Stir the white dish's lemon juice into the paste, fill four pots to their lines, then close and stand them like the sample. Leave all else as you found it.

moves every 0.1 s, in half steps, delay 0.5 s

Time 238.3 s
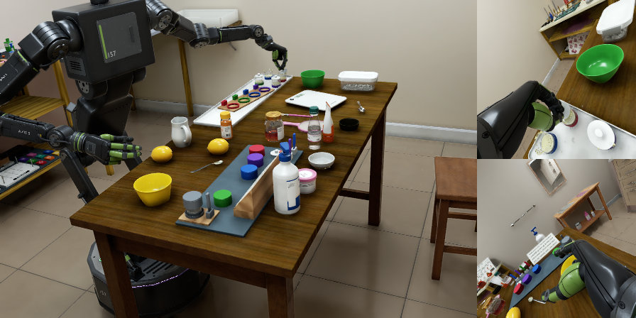C527 R409653582588526539541500409083t515497625i523595627m507596626r490540566l479539560e286626607 L539676829509600498411507456000t515462623i523451624m506452624r490459560l478459554e447620784

Ri500504498
Ri500504498 L499500497t499500500i501496501m500497501r500500501l501501501
Ri500504498 L499498497t499504500i501490501m500491501r500500502l501501503
Ri500504498 L500496500t499508501i502486501m501486501r500499503l500501504
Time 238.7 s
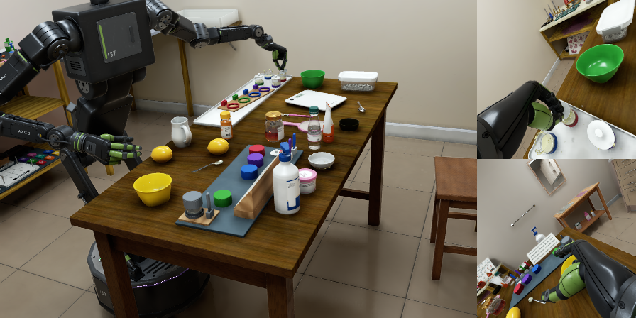C527 R409653582588526539541500409084t515497625i524595627m507596626r490540566l479539560e286626607 L539676829509600498411507456000t515462624i523451624m506452624r490459561l478459554e447620784

Ri501504498 L500494500t500508501i501487502m500487501r499500503l500501504
Ri501505498 L503494499i500489501l500500502
Ri501505498 L503496502i500493501m499497500l500500501
Ri500505498 L505496503i500495500r500501501
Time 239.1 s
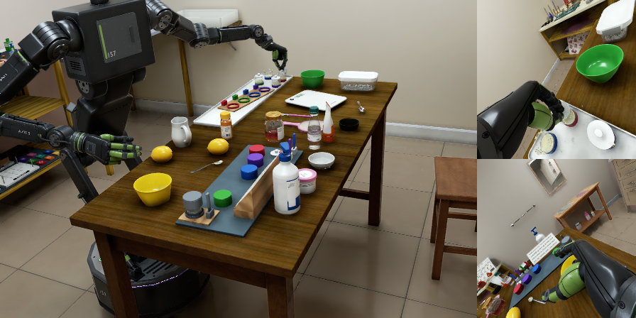C527 R409653582588526539541500409083t515497625i523595627m507596626r490540566l479539560e286626607 L539675829508600498411507456000t515462624i523450624m506450625r490459561l479460555e447620784

Ri500504498 L505498503
Ri500504498 L504496500i500502500
Ri500504498 Li500503500r500500501
Ri500504498 Li500503500
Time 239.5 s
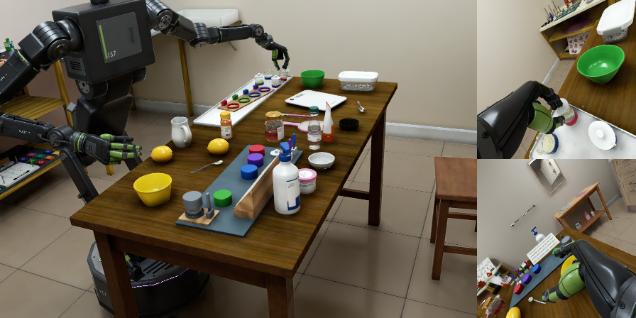C527 R409653583588526539541500409083t515497625i524595627m507596626r490540566l479539560e286626607 L539675829508600498411507456019t514470625i524435625m507436626r490459565l479461559e447620784

Ri501504498
Ri501504498 Li500501500
Ri501504498
Ri500504498
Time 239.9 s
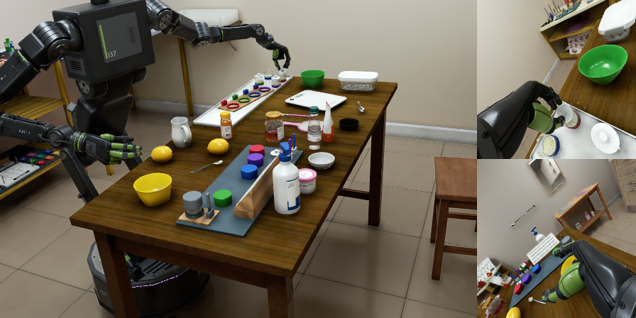C527 R409653583588526539541500409084t515497625i523595627m507596626r490540566l479539560e286626607 L540675830508600498411507456021t515470625i524433626m506436625r490460565l478461559e449619784

Ri500504498
Ri500505498 L499498497501500498500t501497500i500501500m500501500
Ri500505498 L498498496501500494500t501493498i499503499m500503499r500500499l501500499
Ri500505498 L496498495503500490500t500498500i500501500m500501500r501500500l501500500
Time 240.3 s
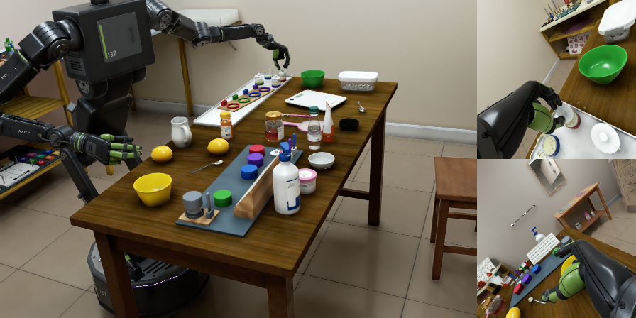C527 R409653582588526539541500409083t515497625i524595627m507596626r490540566l479539560e286626607 L540675830508600498411507456020t515470625i524435626m506436625r490460566l478461559e449619784

Ri501504498 L496498495505500484500t500501500i500501500m500501500
Ri501504498 L494498494504500481500
Ri501504498 L492500493505500480500
Ri500504498 L494498494507500481500r499500500
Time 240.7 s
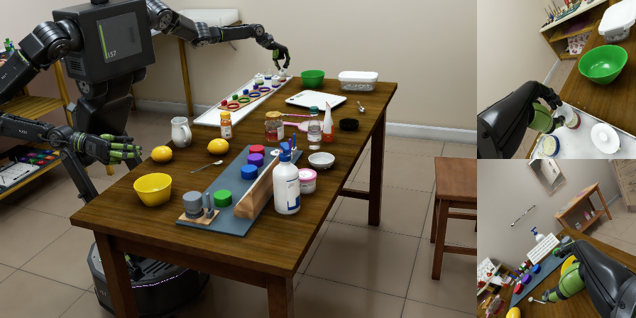C527 R409653582588526539541500409083t515497625i523595627m507596626r490540566l479539560e286626607 L540675830509600498411507456019t515470625i524436626m506436625r490460566l478461559e449619784

Ri500504498 L494500494506500482500
Ri500504498 L494500494504500481500
Ri500504498 L496502495503500483500
Ri500504498 L499502495503500488500
